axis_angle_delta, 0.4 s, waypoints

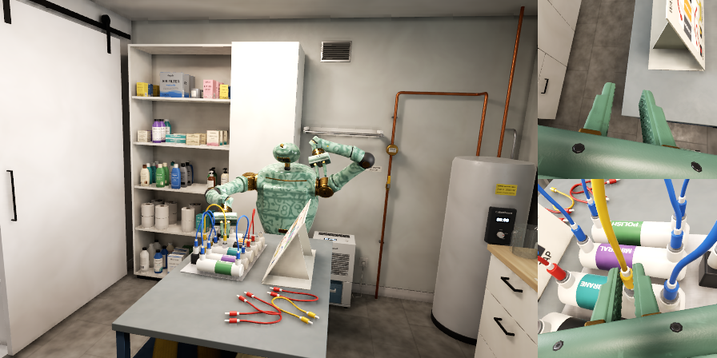R 788 -169 120, 82 29 -50, 34 -94 1, 13. L 372 223 359, 63 21 -75, -6 -95 -31, 28. Base. Camera 2199 302 642, -97 -19 -17, -20 98 4

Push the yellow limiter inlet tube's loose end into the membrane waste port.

right position: 0.0 0.0 -0.6; gripper: 0.0
left position: 0.0 0.0 0.0
base: 0.0 0.0 0.0
